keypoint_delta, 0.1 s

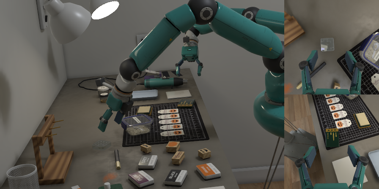R 157 515 2012, -18 70 -69, -97 0 25, 81. L -159 543 1525, -40 87 31, 61 0 79, 71. Camera 1383, -3 28 96, 100 9 0

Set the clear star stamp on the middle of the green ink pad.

R500500500 L496517501484497498496497490
